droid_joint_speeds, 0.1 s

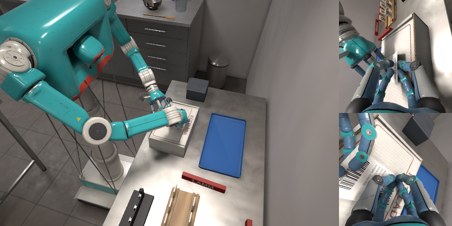R joints 46 11 -50 58 74 -52 40, 503 40 100, 9 66 -74, 99 -14 -1, 7, tips 0 -10 123, 9 0 123, 0 10 123, -8 0 123. L joints 10 23 -47 104 12 -33 82, 416 28 112, 61 -62 -49, -79 -54 -30, 13, tips 0 14 123, 13 0 124, 0 -13 123, -13 0 123. Torso joints 660. Base. Camera 641 -674 915, -19 66 -73, 96 27 0

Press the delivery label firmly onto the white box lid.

[0.00, 0.00, 0.00, 0.00, 0.00, 0.00, 0.00, 0.96, 0.000, 0.000, 0.000, 0.000, 0.000, 0.000, 0.000, 0.000, 0.000, 0.000, 0.000, 0.000, -0.01, 0.01, 0.00, 0.02, -0.01, -0.01, 0.00, 0.90, 0.000, 0.000, 0.000, 0.000, 0.000, 0.000, 0.000, 0.000, 0.000, 0.000, 0.000, 0.000, 0.000, 0.000, 0.000, 0.00]
